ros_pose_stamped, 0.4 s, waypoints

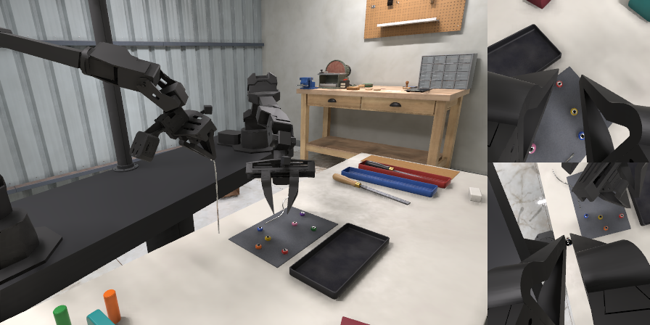R 353 -144 202, 13 54 -83, 98 -22 1, 6. L 499 -100 97, 36 -63 -69, -89 -46 -4, 26. Camera 777 -601 389, -56 77 -31, 81 58 -4
right_pose: {position: {x: 0.3527, y: -0.1441, z: 0.2024}, orientation: {x: -0.746, y: -0.599, z: -0.229, w: 0.179}}
right_gripper: {position: 0.0062}
left_pose: {position: {x: 0.4989, y: -0.1001, z: 0.0970}, orientation: {x: 0.782, y: -0.483, z: 0.345, w: 0.190}}
left_gripper: {position: 0.0260}

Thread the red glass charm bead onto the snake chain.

right_pose: {position: {x: 0.3629, y: -0.1461, z: 0.2459}, orientation: {x: -0.748, y: -0.589, z: -0.244, w: 0.185}}
right_gripper: {position: 0.0000}
left_pose: {position: {x: 0.5051, y: -0.0942, z: 0.0599}, orientation: {x: 0.786, y: -0.479, z: 0.338, w: 0.195}}
